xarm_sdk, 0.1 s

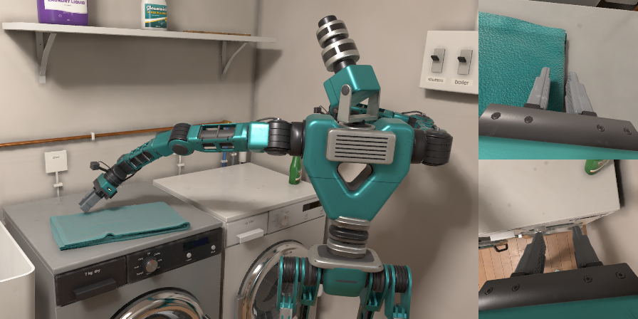R 517 71 227, 33 33 -88, 70 -71 0, 42. L 172 886 51, -33 65 -68, 86 51 7, 27. Camera -1232 241 627, 96 7 -26, 9 -100 4
right.set_servo_cartesian([517.0, 70.7, 227.4, -179.8, -28.1, 44.6])
right.set_gripper_position(382)
left.set_servo_cartesian([171.9, 886.2, 50.6, 174.3, -46.7, 124.9])
left.set_gripper_position(242)

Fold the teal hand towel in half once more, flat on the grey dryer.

right.set_servo_cartesian([516.8, 70.5, 227.6, -179.8, -28.2, 44.6])
left.set_servo_cartesian([172.1, 887.5, 39.7, 174.1, -46.5, 124.9])
